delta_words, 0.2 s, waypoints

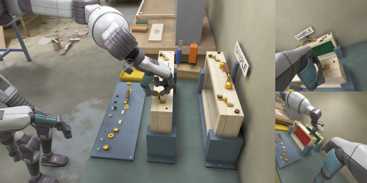R -281 437 360, 27 96 11, 90 -29 33, 119, tips 21 -14 152, 30 130 154, 6 130 155. L 46 521 636, 0 100 0, -98 0 -21, 0, tips 24 -45 133, 27 -71 135, 9 -56 79. Base. Camera 783, -4 62 79, 100 6 0

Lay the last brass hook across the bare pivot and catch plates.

R right 0t500500500 L right 1 down 2 tipaway 1 tipright 2t500495499i501505498m500500500 B500500500
